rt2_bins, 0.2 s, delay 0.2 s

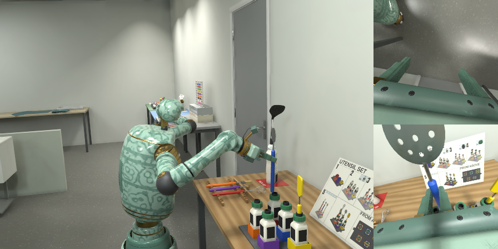R 504 -550 1121, 90 0 -44, 0 -100 0, 15. L 195 676 965, 0 0 -100, 0 100 0, 110. Base. Camera -64 -1811 1502, 17 97 -16, 98 -18 -5

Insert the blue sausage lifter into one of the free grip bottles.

0 129 128 128 129 128 127 255 128 128 128 128 128 128 0 128 128 128
